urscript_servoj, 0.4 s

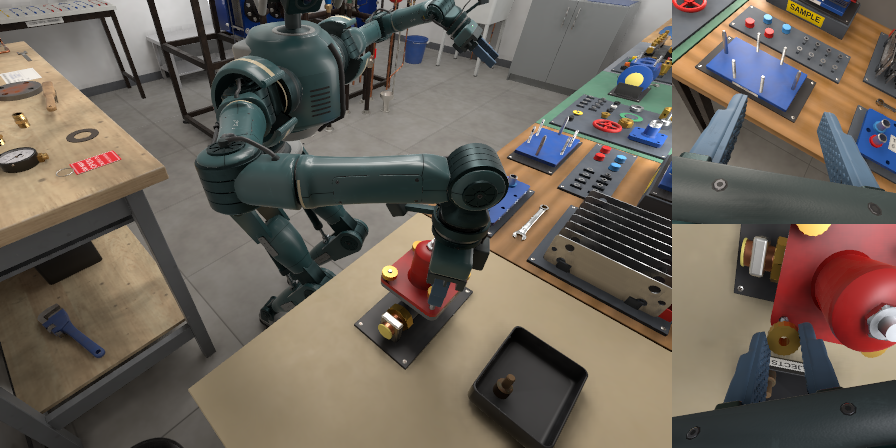R joints 103 60 -95 77 -85 97 -168, 510 -414 925, 1 0 -100, -11 99 0, 26. L joints 122 92 -99 128 -111 64 40, 464 381 1047, 84 0 -55, 0 -100 -1, 60. Torso joints 280. Base. Camera 503 -777 1354, -31 67 -67, 90 43 1
servoj([1.7989, 1.0403, -1.6605, 1.3518, -1.4819, 1.6940, -2.9395]) # right
rq_move(196) # right
servoj([2.1380, 1.6124, -1.7205, 2.2359, -1.9398, 1.1211, 0.7047]) # left
rq_move(115) # left
set_torso([0.280])
set_base([0.000, 0.000, 0.0000])

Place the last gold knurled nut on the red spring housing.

servoj([1.7592, 1.0506, -1.6655, 1.3731, -1.4964, 1.6491, -2.7294]) # right
rq_move(255) # right
servoj([2.1380, 1.6135, -1.7204, 2.2363, -1.9396, 1.1208, 0.7042]) # left
